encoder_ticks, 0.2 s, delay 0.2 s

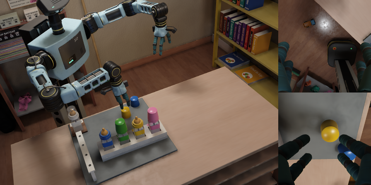R joints 86 39 -86 104 -94 87 105, 470 -108 127, 6 7 -100, -76 65 1, 47, tips 19 -31 131, 19 31 131, -19 31 131, -19 -31 131. L joints 106 45 -90 79 -81 103 -56, 539 268 254, 0 0 -100, 0 -100 0, 112, tips 19 66 131, 19 -66 131, -19 -66 131, -19 66 131. Torso joints 680. Base. Camera 1146 -994 1107, -41 64 -64, 88 45 -11
3029,2496,1073,3236,983,3041,3247,47,19,-31,131,19,31,131,-19,31,131,-19,-31,131,3249,2562,1022,2941,1122,3217,1414,112,19,66,131,19,-66,131,-19,-66,131,-19,66,131,680,0,0,2048

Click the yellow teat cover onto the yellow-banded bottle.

3001,2424,1033,3183,960,3052,3266,46,19,-32,131,19,31,131,-19,32,131,-19,-32,131,3249,2563,1022,2943,1122,3217,1415,112,19,66,131,19,-66,131,-19,-66,131,-19,66,131,680,0,0,2048
